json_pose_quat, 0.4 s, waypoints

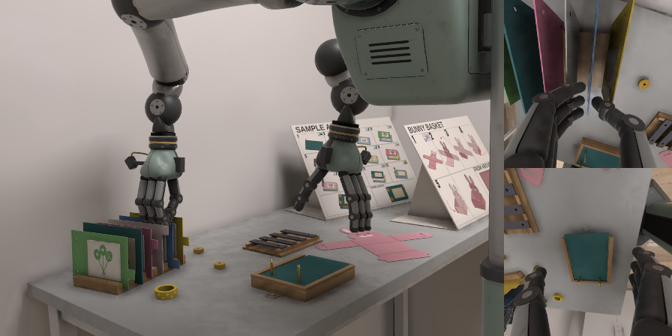R 290 -84 128, 15 13 -98, -99 6 -14, 126, tips 0 -75 145, 23 74 147, 0 74 147, -23 74 147. L 601 80 114, -1 10 -99, 16 -98 -10, 10, tips 0 15 144, 23 -13 147, 0 -13 147, -23 -13 147. Base. Camera -289 830 376, 64 -76 -14, -77 -64 -4
{"right": {"position": [0.290, -0.084, 0.128], "rotation": [0.100, -0.686, 0.720, -0.004], "gripper": 0.126, "thumb": [0.000, -0.075, 0.145], "index": [0.023, 0.074, 0.147], "middle": [0.000, 0.074, 0.147], "ring": [-0.023, 0.074, 0.147]}, "left": {"position": [0.601, 0.080, 0.114], "rotation": [0.053, -0.995, -0.079, 0.001], "gripper": 0.010, "thumb": [0.000, 0.015, 0.144], "index": [0.023, -0.013, 0.147], "middle": [0.000, -0.013, 0.147], "ring": [-0.023, -0.013, 0.147]}, "base": [0.000, 0.000, 0.000]}

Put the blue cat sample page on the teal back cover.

{"right": {"position": [0.290, -0.082, 0.128]}, "left": {"position": [0.601, 0.080, 0.112], "gripper": 0.005, "thumb": [0.000, 0.012, 0.145], "index": [0.023, -0.009, 0.147], "middle": [0.000, -0.009, 0.147], "ring": [-0.023, -0.009, 0.147]}}
